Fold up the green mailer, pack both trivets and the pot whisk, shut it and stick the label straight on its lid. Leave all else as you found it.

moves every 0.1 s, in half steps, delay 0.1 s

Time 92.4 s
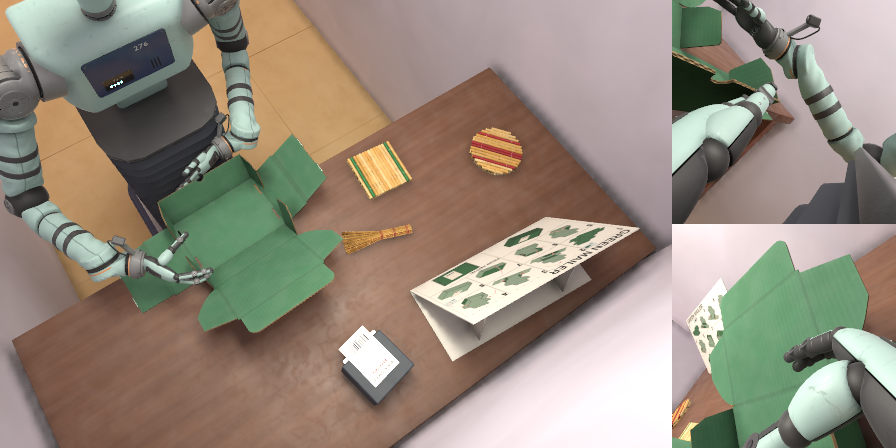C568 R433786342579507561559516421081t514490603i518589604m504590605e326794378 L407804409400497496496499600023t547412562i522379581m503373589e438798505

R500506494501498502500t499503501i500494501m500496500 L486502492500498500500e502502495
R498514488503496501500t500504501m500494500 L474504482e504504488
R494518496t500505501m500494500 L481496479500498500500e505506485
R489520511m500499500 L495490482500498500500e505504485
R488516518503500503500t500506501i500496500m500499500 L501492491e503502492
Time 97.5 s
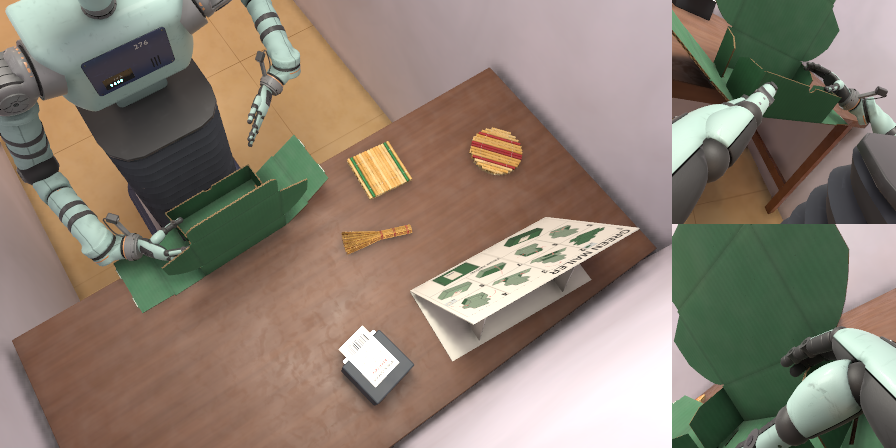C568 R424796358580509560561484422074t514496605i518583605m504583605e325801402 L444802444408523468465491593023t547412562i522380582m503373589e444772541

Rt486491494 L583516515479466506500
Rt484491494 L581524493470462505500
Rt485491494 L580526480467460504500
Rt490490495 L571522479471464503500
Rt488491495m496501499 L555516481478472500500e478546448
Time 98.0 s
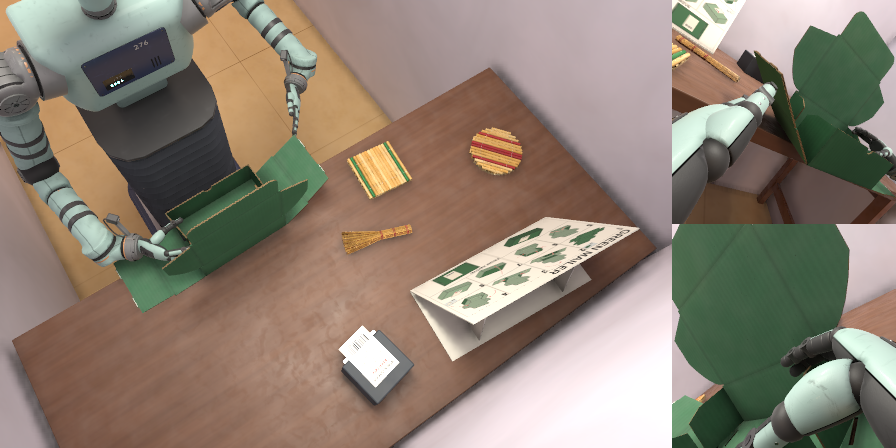C568 R424797358579509560561483422075t514495604i518583605m504582605e325801402 L470807446424506435436508576023t547412562i522380582m503373589e437779535

Rt489492495 L533508485487482501500e480534460
Rt490493495 L512502491494492500500e488516481
Rt491493496m496501500
Rt492493496
Rt491492496
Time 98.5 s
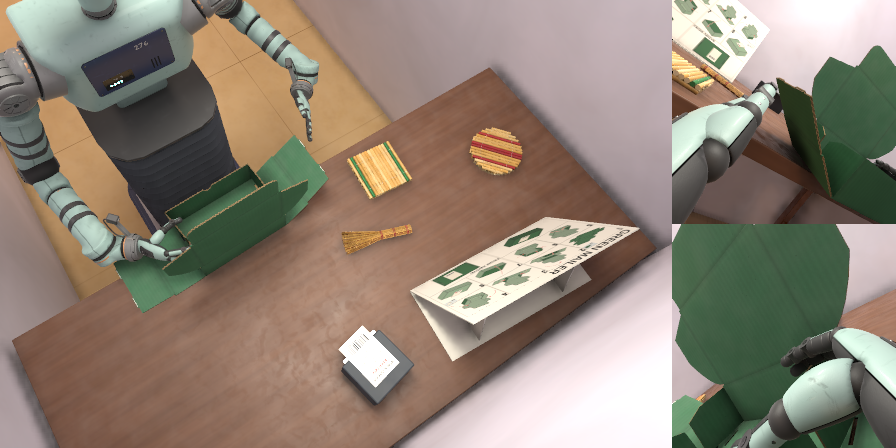C568 R424797358579509560561483422075t517495603i518583605m504583605e325801402 L476809444432500427428515568023t547412562i522380582m503373589e433786527

hold
Rt490491496 Lt511509505i499504505m500500499
Rt489490496 Lt519530519i498511511m500506505
Lt510555534i496524519m500523514
Rt489493497 Lt479573537i496525517m500529513
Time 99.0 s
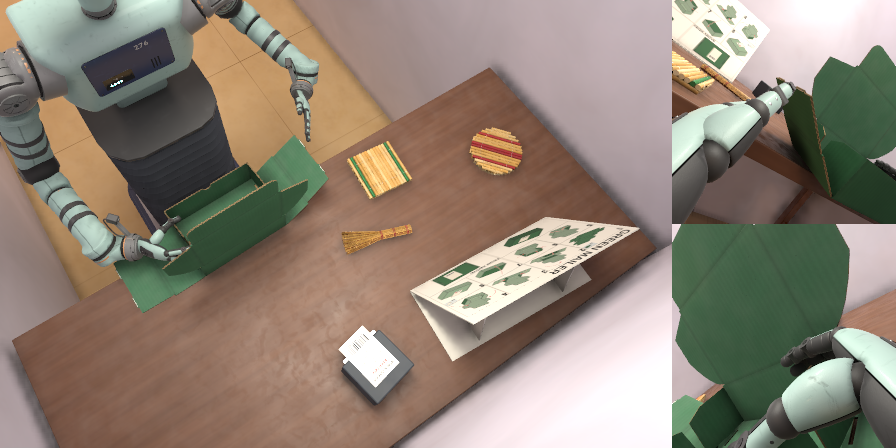C568 R423797358579509560561483422078t519492602i518583605m504583605e325801402 L476809444432500427428514568029t557422568i522384587m503376592e433786527

Rt489493497 Lt454570525m500527508
Lt458544510i499510505
Lt476525499
Lt489511497m500502500
L504500494t493498500i500504502m500505500
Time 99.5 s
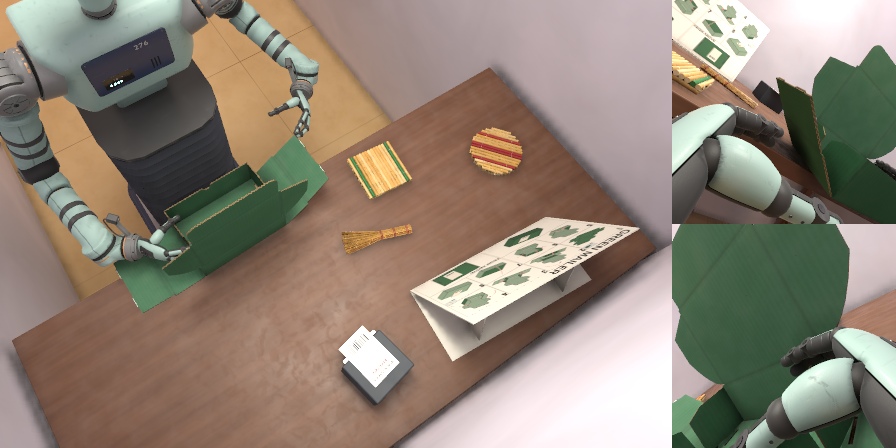C568 R423797358579509560561483422081t519489602i518583605m504583605e325801402 L476809444432500427428514568081t519507604i518410604m503409605e433786527

Rt489496497 L519506476i500508502m500506500
L530508456i500505501
Rm495500501 L528502444i500502500m500505500
Rt489494497 L518490442500502494500t499499500i500498499
L504474454493508477500
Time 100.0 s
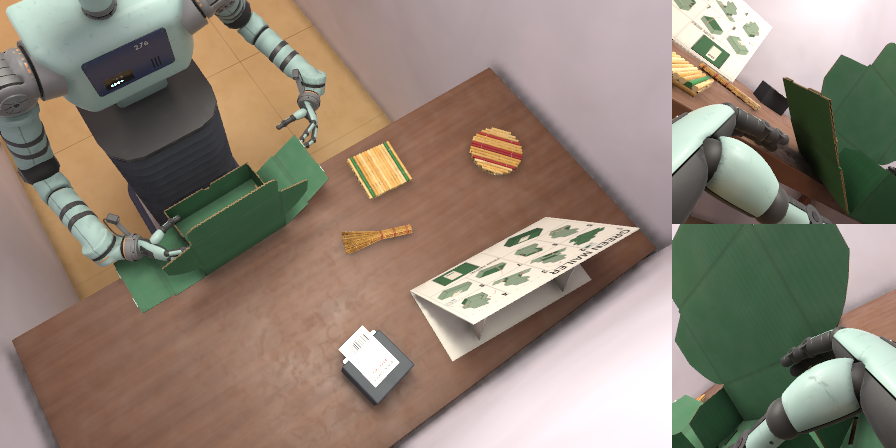C568 R423797358579509560561483422080t519490602i518583605m504583606e325801402 L482810434431500427428515568073t513504605i517420607m504417605e439790522

Rt489494497m495499500 L494462468488516462500
Rt492504502i500499500m499501499 L489454472484522453500
Rt494511504i500496501m500500499 L483452468482524449500
Rt494517504i500492502m500498500 L479454463482524447500t500497501i500495499m500501500
Rt494517502i500490501m498496500 L475456458480524448500t500490501i500499500m500504500
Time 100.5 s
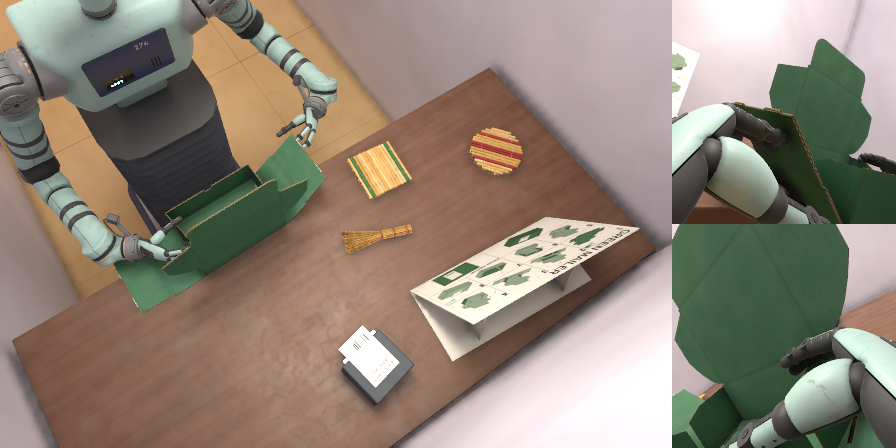C568 R423797358579510560561483422072t519497605i518580606m506583605e325801402 L479800425423521439455549574071t512503605i517421607m504418605e448793516

Rt494512500i500494500 L474456454480524448500t501484501i500504501m500506500
Ri500498500m498498500 L473458452482524447500t501486500i500506501
Rt493500499i500503500m498499500 L469470448482524447500t500490500i500506501
Rt493495500i500505500m498500500 L467482442482524447500t499514498i501495497m500495500
Rt493493500i500505500m498501500 L464486439481524445500i501495497
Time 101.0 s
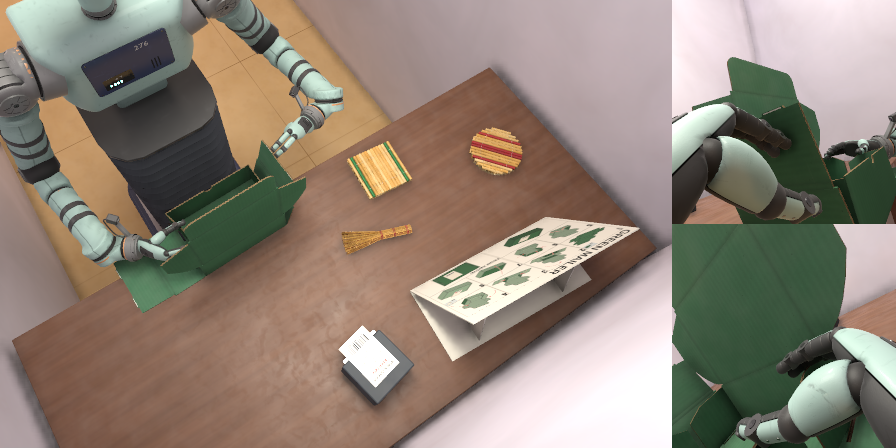C568 R423797358580509560561483422055t520509606i518574607m506580605e325801402 L471791412429550450504574567050t513487606i517425608m504424605e460796505

Rt493493499i500504499 L464488439482524447500i501490496
Rt493493499i500503499m498502500 L467494446490522450500
Rt493493499i500503499 L471500453498520456500i500493498e533496447
Rt493493499 L473508459506518459500e532494449
Rt493493499m498502500 L476518464509514462500i500501501
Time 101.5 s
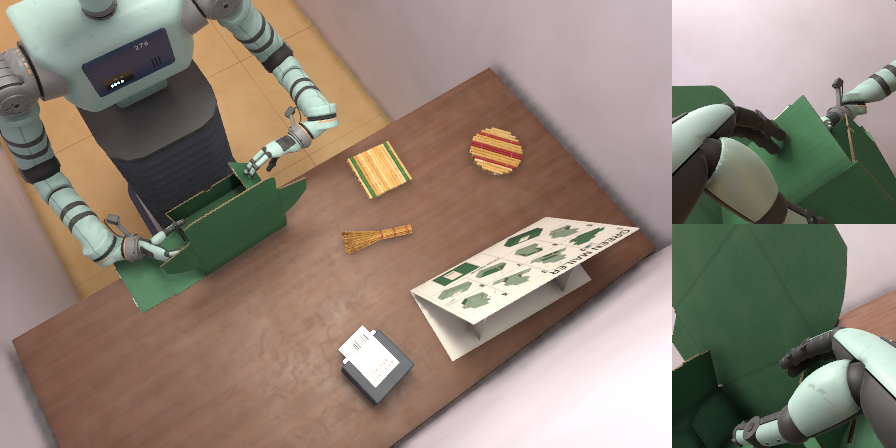C568 R424797358580509560561483422063t520505606i518580606m506580606e325801402 L463791397448574458552566554073t512503604i518415603m504420605e470797489

Rt493493499i500501500 L481526473510508475500i500504502m499498500
L485528482508502486500m499498500
Rt493493499 L491516493504500494500m499498500
L497504499
hold
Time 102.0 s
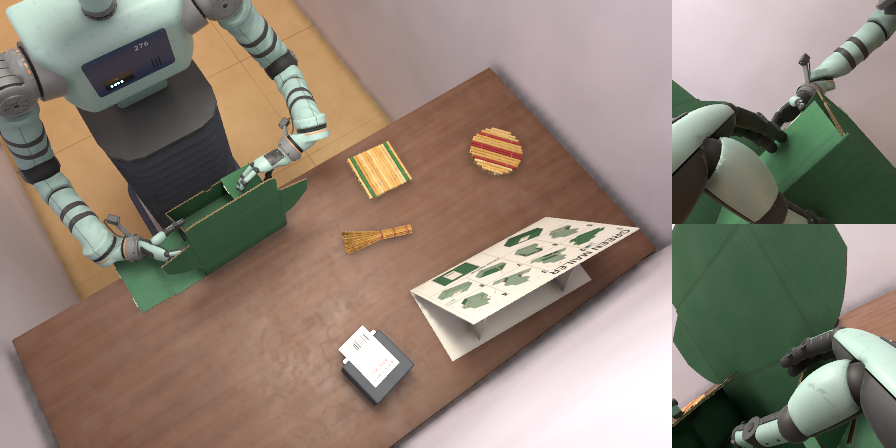C568 R424797358580509560561483422065t520504606i518582606m506581606e325801402 L460797392459585465565553554073t512503604i518418605m503417605e473796482

hold
L495512498510500488500i499501500m500501500
L492522495521500477500m500501501
L494524496525500471500i499502501m501502501e523488482
L496522495525500469500
L498522494525500469500
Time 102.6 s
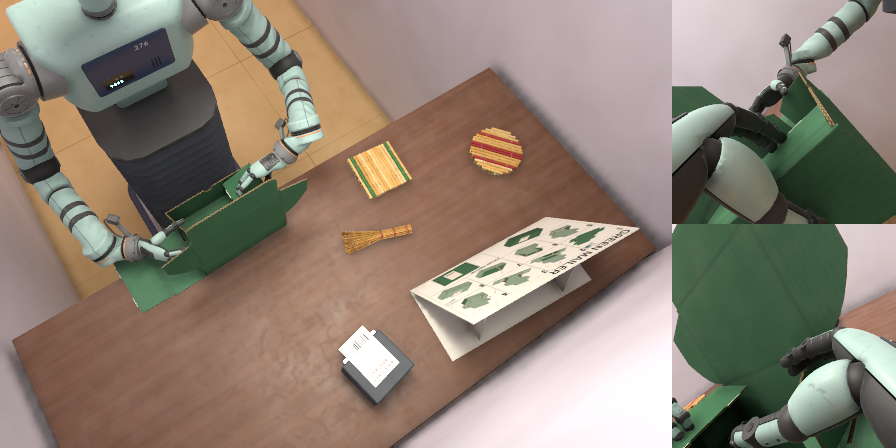C568 R424797358580509560561483422066t520503606i518582606m506581606e325801402 L460802392472593477571537560073t512503604i517418605m503417605e476794480

L499524496525498471500i500501500
L500524496523500472500i501501500
L502522495520500475500
L501512497512500487500
L500502500505500496500m499501500
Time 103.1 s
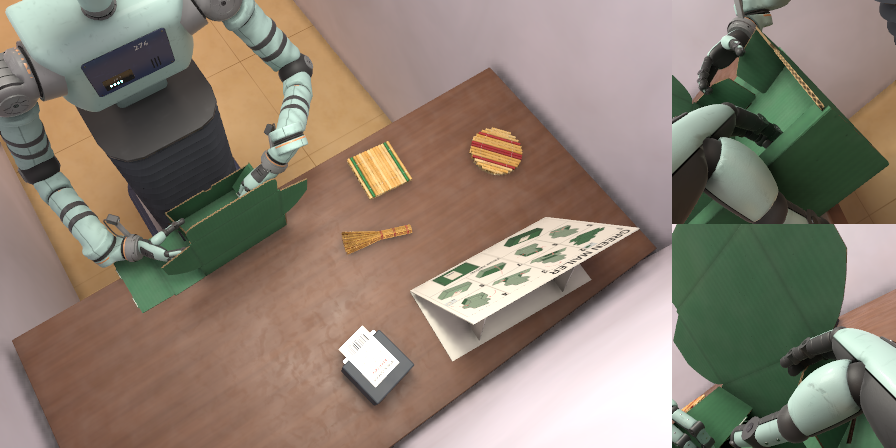C568 R423797358580509560561483422066t520503606i518582606m506581606e325801402 L461809391498600498576503564072t512503604i518419606m504418606e484790473

hold
hold
Lt501495501i500499500m500500499
Lt501491501i500503500m500502500
Li500505501
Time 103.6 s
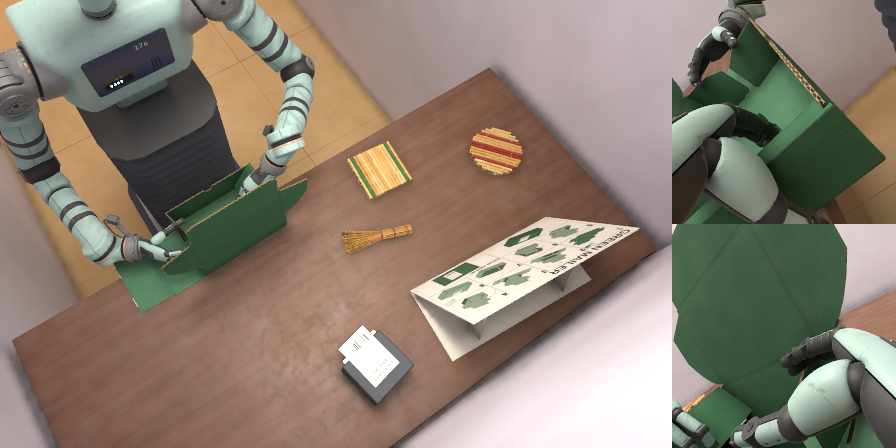C568 R423797358580509560561483422066t520503606i518582606m506581606e325801402 L461809391500600500577500564072t512503604i518419606m503418605e485789472

Lt500495500i500506500m500504500
Lt499496500m500504500
Li500505500m500505500
Lt499496500i500505500m500505500
Lt500496500i500506500
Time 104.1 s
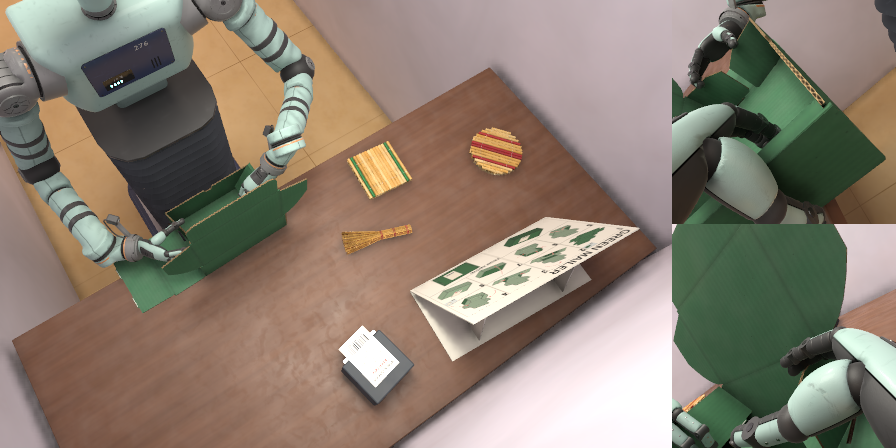C568 R423797358580509560561483422066t520503606i518582606m506581606e325801402 L461809391500600500577500564059t512494605i518423605m503422605e485789472

Lt500496500m500504500
Lt500496500i500505500m500504500
Lt500496500i500505500m500504500
Lt500496500i500506500m500505500
L501498502t500496500
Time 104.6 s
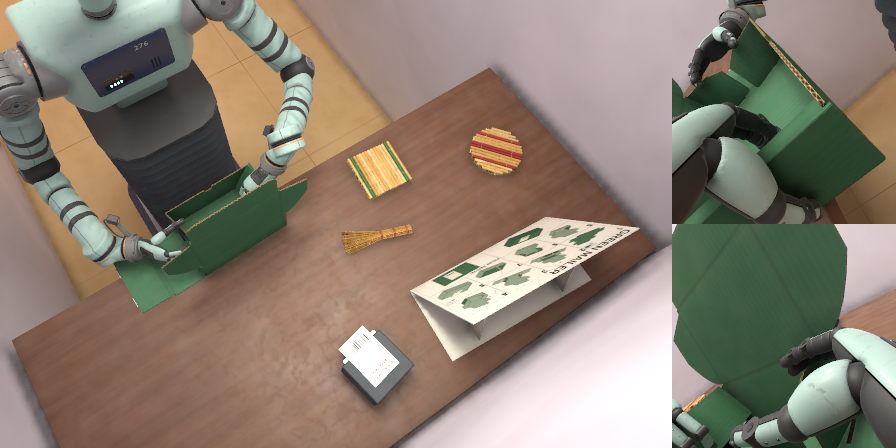C568 R423797358580509560561483422066t520503606i518582606m506581606e325801402 L461809391500600500577500564050t512490605i518428605m504426605e485789472

Lt500495500i499505500m500505500
L501498502t500495499i499505499
L503498503t500495499i500506499m500505499e496504500
Lt500495499m500505499
L501498502t500495499i500505500
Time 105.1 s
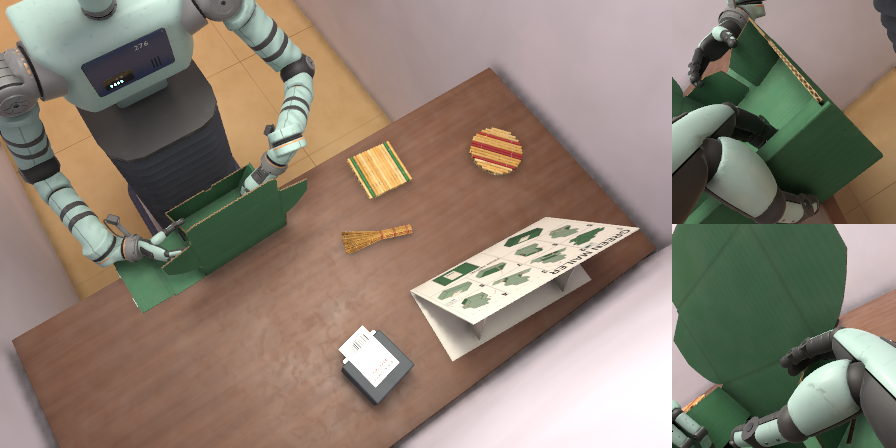C568 R423797358580509560561483422066t520503606i518582606m506581606e325801402 L462809392500600500577500564041t512485604i518433605m504431605e484789473

L501498502t500494499i500505500m500504500
L503498503t500493499i500506500m500504500
Lt500492499i500506499m500504499
L501496502t500491499i500507499m500505499
L501496502t500491498i500507499m500505499
